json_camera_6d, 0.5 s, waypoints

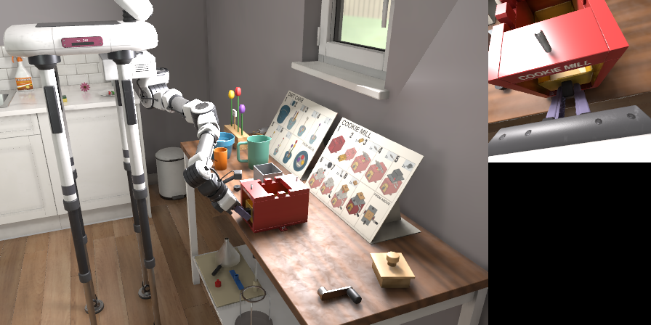R 4 167 1351, 64 59 49, 34 36 -87, 17. Base. Camera 716, -1 -92 -39
{"arm": {"position": [0.004, 0.167, 1.351], "rotation": [0.690, -0.723, -0.028, 0.339, 0.357, -0.870], "gripper": 0.017}, "base": [0.000, 0.000, 0.000]}

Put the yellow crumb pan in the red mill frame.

{"arm": {"position": [0.006, 0.167, 1.352], "rotation": [0.690, -0.723, -0.028, 0.339, 0.357, -0.870], "gripper": 0.036}, "base": [0.000, 0.000, 0.000]}
